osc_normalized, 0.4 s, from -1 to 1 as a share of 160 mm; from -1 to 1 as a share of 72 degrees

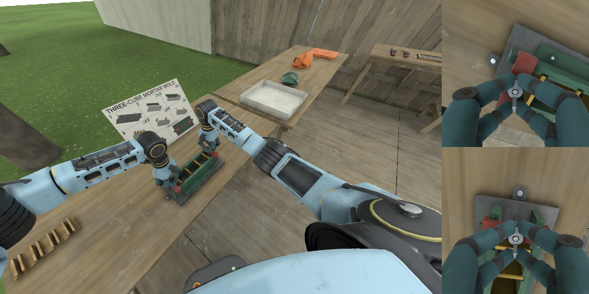R 595 -149 95, 0 0 -100, -78 -63 0, 0, tips 19 -5 130, 19 9 130, -19 6 130, -19 -8 129. L 480 56 94, 0 0 -100, 79 -62 0, 0, tips 19 8 129, 19 -6 131, -19 -9 130, -19 6 130. Base. Camera 127 -28 641, 62 -24 -75, -36 -93 0

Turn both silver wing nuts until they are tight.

[0.000, 0.000, 0.000, 0.000, 0.000, 0.000, 1.00, 0.000, 0.000, 0.000, 0.000, 0.000, 0.000, 0.000, 0.000, 0.000, 0.000, 0.000, 0.000, 0.000, 0.000, 0.000, -0.003, -0.005, -0.035, 1.00, 0.000, 0.000, 0.000, 0.000, 0.000, 0.000, 0.000, 0.000, 0.000, 0.000, 0.000, 0.000, 0.000, 0.000, 0.000]
